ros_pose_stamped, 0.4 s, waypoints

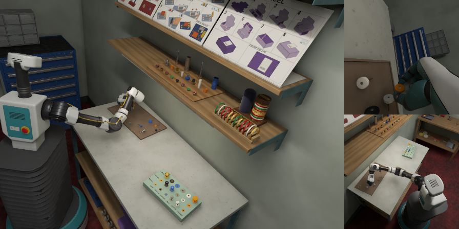R 553 -430 71, 52 17 -84, 0 98 20, 5, tips 15 34 124, 15 63 125, 7 44 67, -10 41 59, -21 40 54. Base. Camera -1110 -794 1189, 82 -2 -57, 7 -99 13
pose: {position: {x: 0.5529, y: -0.4301, z: 0.0714}, orientation: {x: 0.026, y: 0.958, z: 0.098, w: 0.268}}
gripper: {position: 0.0046}
thumb: {thumb_x: 0.0153, thumb_y: 0.0337, thumb_z: 0.1238}
index: {index_x: 0.0154, index_y: 0.0629, index_z: 0.1249}
middle: {middle_x: 0.0067, middle_y: 0.0437, middle_z: 0.0666}
ring: {ring_x: -0.0097, ring_y: 0.0406, ring_z: 0.0590}
little: {little_x: -0.0215, little_y: 0.0400, little_z: 0.0535}
base: {forward: 0.0000, left: 0.0000, turn_left: 0.000}

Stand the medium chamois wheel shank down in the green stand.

pose: {position: {x: 0.5680, y: -0.4674, z: 0.0896}, orientation: {x: 0.256, y: 0.941, z: 0.124, w: 0.184}}
gripper: {position: 0.0000}
thumb: {thumb_x: 0.0153, thumb_y: 0.0398, thumb_z: 0.1227}
index: {index_x: 0.0162, index_y: 0.0569, index_z: 0.1233}
middle: {middle_x: 0.0067, middle_y: 0.0447, middle_z: 0.0646}
ring: {ring_x: -0.0097, ring_y: 0.0409, ring_z: 0.0586}
little: {little_x: -0.0212, little_y: 0.0402, little_z: 0.0532}
base: {forward: -0.0001, left: -0.0001, turn_left: 0.000}
